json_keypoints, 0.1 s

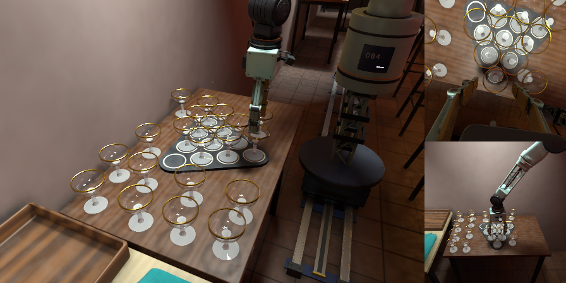R 794 -356 163, 0 0 -100, -100 -9 0, 106. Base. Camera 1614 -165 647, -75 -33 -57, -40 92 0
{"arm": {"points": [793.8, -355.7, 282.6, 856.7, -350.3, 162.6, 731.1, -361.4, 162.6]}, "base": [0.0, 0.0, 0.000]}

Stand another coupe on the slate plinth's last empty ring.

{"arm": {"points": [794.3, -355.8, 282.3, 857.0, -350.3, 162.3, 731.5, -361.4, 162.4]}, "base": [13.2, 0.0, 0.000]}
